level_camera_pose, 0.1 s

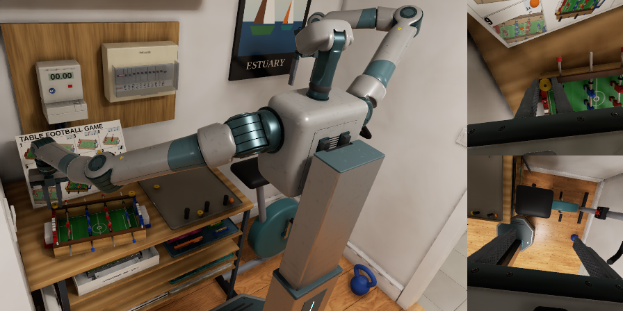R 386 527 1528, 0 100 0, 82 0 57, 128. L -566 982 1047, 0 100 0, 91 0 41, 27. Base. Camera 1903, 7 53 84, 99 -14 0
R597632632500600500582500557128 L358746512500600500591500541027 B500500500

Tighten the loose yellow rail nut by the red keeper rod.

L358746512500600500591500541000
